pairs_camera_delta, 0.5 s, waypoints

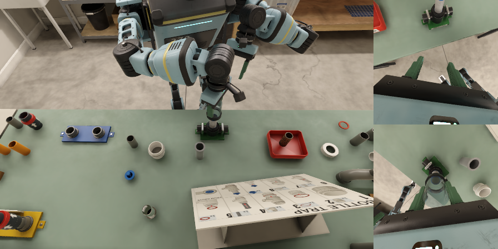R 99 -58 702, 5 53 85, -55 72 -42, 48. L 189 -211 803, -19 80 57, -85 -42 32, 60. Base. Camera 738, -5 -53 -85

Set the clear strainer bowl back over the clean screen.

R: position x=+3 y=+23 z=+35 rotation rx=+0.0 ry=+0.1 rz=+0.0 grip=-11 | L: position x=+0 y=+0 z=+0 rotation rx=+0.1 ry=+0.0 rz=+0.0 | base forward=+0 left=+0 turn_left=+0.0
